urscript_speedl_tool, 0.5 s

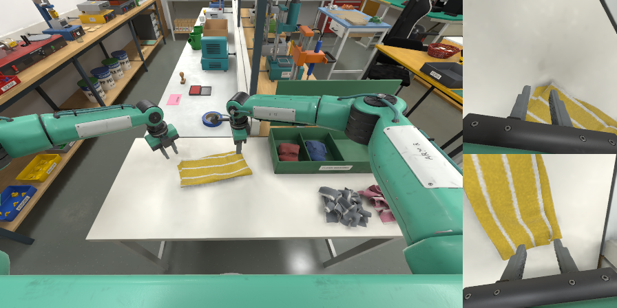R 28 556 526, 0 100 0, -13 0 99, 45. L -253 561 493, 9 100 1, 79 -8 61, 31. Base. Head 0 49. Camera 632, 0 75 66, 100 0 0

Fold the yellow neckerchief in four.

speedl(in_tool([0.002, 0.017, 0.012, -0.01, 0.00, -0.11]), a=5) # right
rq_move(163) # right
speedl(in_tool([-0.016, 0.025, 0.007, 0.04, 0.03, -0.63]), a=5) # left
rq_move(184) # left
set_base([0.000, 0.000, 0.000])
set_head([0.00, 0.00])
